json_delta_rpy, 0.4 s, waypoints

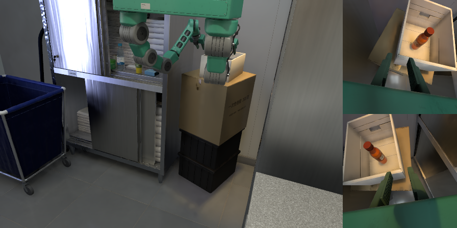R 690 -105 379, 69 -3 -73, -4 -100 0, 38. L 698 136 381, 69 -3 -72, -4 -100 0, 38. Base. Camera -1110 -613 729, 80 43 -43, 49 -87 4

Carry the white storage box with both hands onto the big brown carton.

{"right": {"position": {"x": 0.0, "y": -0.1, "z": -0.1}}, "left": {"position": {"x": -0.8, "y": -0.7, "z": -1.0}}}
